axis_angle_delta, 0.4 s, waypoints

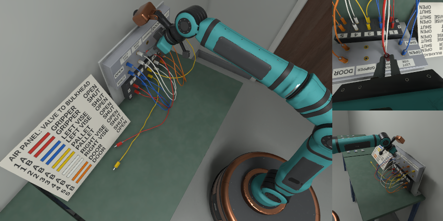R 847 72 302, 61 24 -76, -35 94 1, 14. Camera 429 518 897, 29 -39 -87, -78 -62 2

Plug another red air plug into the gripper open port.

position: 1.7 -6.8 -2.8; rotation: -0.07 0.00 -1.00 13.2; gripper: 0.0
